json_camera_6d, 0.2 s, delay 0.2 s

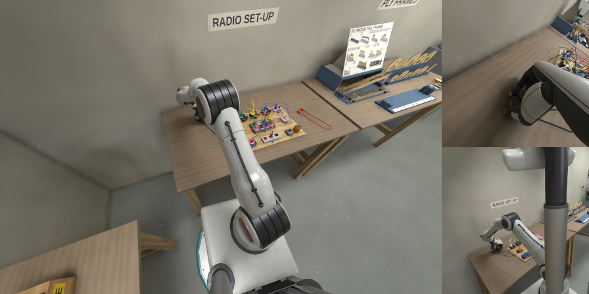R -118 -204 1030, -15 49 86, 81 -43 39, 1, tips 25 50 153, 26 83 156, 9 62 103, -14 57 91, -30 56 82. Base. Camera 715, 0 -58 -81
{"arm": {"position": [-0.118, -0.204, 1.030], "rotation": [-0.560, -0.759, 0.332, 0.814, -0.431, 0.388], "gripper": 0.001, "thumb": [0.025, 0.050, 0.153], "index": [0.026, 0.083, 0.156], "middle": [0.009, 0.062, 0.103], "ring": [-0.014, 0.057, 0.091], "little": [-0.030, 0.056, 0.082]}, "base": [0.000, 0.000, 0.000]}

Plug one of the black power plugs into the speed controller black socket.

{"arm": {"position": [-0.118, -0.206, 1.025], "rotation": [-0.562, -0.756, 0.335, 0.815, -0.437, 0.380], "gripper": 0.000, "thumb": [0.026, 0.057, 0.151], "index": [0.027, 0.077, 0.153], "middle": [0.009, 0.062, 0.095], "ring": [-0.014, 0.058, 0.085], "little": [-0.029, 0.057, 0.077]}, "base": [0.000, 0.000, 0.000]}
